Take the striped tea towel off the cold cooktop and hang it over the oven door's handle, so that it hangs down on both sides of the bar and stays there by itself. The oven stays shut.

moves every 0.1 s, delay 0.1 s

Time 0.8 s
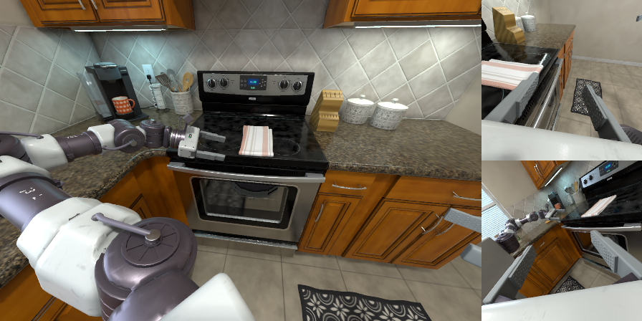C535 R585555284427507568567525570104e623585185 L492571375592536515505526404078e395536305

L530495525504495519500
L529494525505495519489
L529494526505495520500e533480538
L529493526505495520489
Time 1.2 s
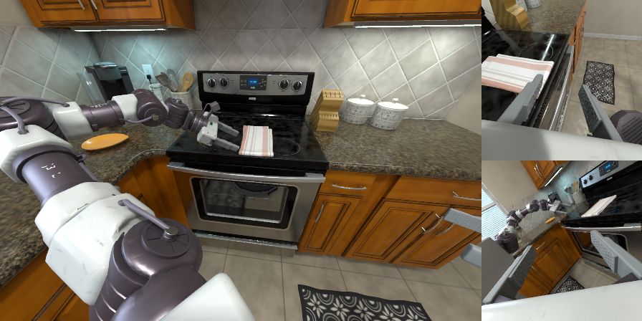C535 R585555284427507568568525570104e623585185 L503570385579557522503532405063e406526318

L528494524504496518500e541484539
L524495521504496517500e542481532
L520498520504496516492e544475526
L518503519504495517500e548466518
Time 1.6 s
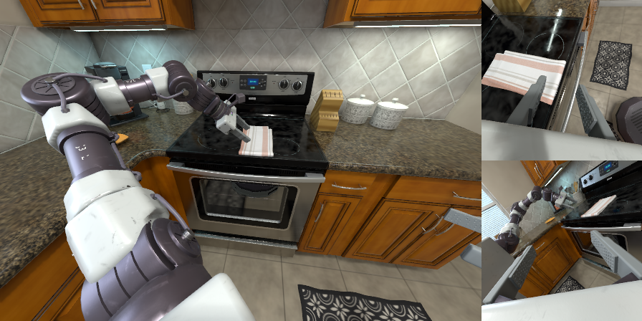C535 R585555284427507568567525570104e623585184 L513569395562573529500537407050e422519331

L518508518504495518500
L516515516505496519500
L513521514505496519500
L507527511504496518500
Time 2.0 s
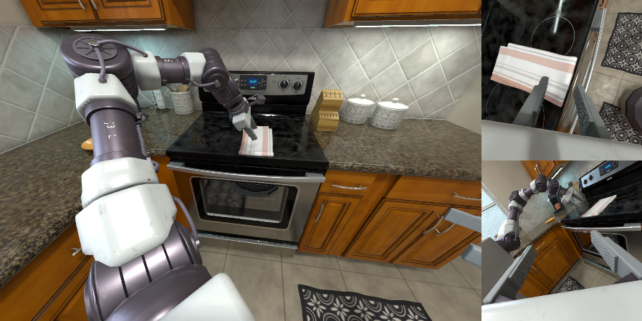C535 R585554284427507568568525570104e622584185 L519574402540584536496541409047e442504335

L503528508504497516500
L500523505503497512500
L498516503502498508500
L498507501501499504500
